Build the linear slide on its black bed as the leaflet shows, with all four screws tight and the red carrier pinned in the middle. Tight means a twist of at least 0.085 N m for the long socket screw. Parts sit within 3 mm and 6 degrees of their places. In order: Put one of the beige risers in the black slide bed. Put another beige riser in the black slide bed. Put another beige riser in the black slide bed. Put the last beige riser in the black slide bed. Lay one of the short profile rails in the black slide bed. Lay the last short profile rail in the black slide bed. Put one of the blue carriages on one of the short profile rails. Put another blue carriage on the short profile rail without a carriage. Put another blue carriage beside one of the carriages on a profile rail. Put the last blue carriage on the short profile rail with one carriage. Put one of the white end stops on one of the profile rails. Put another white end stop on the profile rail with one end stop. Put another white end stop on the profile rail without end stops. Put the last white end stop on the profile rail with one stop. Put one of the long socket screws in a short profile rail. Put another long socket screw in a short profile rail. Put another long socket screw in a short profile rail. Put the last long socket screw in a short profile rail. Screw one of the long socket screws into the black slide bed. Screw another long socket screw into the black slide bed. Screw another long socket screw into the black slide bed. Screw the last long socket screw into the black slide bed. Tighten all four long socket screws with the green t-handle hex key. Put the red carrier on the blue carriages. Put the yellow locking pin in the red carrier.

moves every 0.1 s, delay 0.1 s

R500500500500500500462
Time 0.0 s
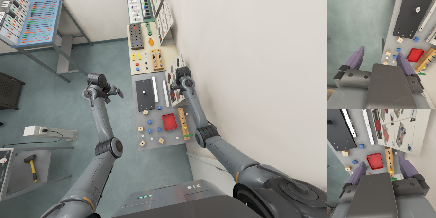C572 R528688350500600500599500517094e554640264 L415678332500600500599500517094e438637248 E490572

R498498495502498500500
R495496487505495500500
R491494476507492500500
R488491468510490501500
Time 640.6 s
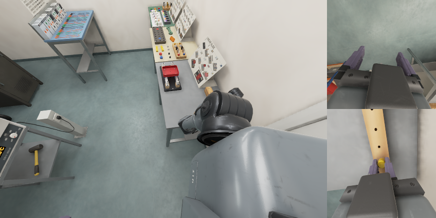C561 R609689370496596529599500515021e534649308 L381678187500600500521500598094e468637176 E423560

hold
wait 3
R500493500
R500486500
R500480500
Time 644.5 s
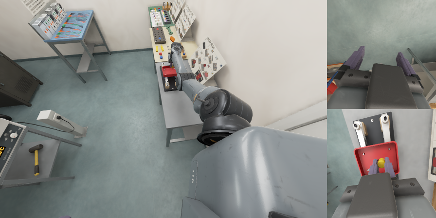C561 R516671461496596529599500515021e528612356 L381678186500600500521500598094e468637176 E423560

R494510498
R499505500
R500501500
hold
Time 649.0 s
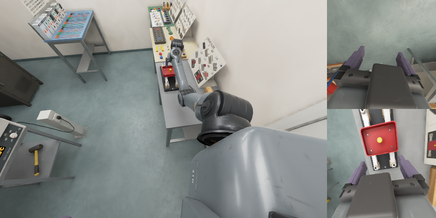C561 R516654442496596529599500515094e532630342 L381678187500600500521500598094e468637176 E423560

R500500500
hold
hold
hold
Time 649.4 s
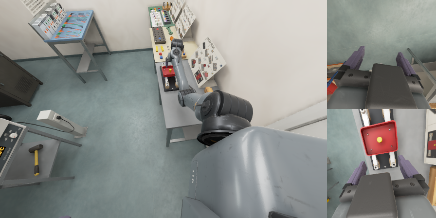C561 R516654442496596529599500515094e532630342 L381678187500600500521500598094e468637176 E423560

hold
hold
hold
hold
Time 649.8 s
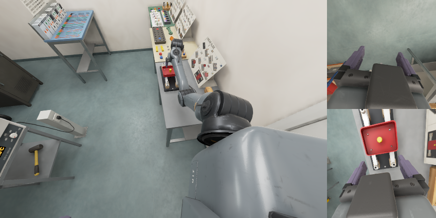C561 R516654442496596529599500515094e532630342 L381678187500600500521500598094e468637176 E423560

done
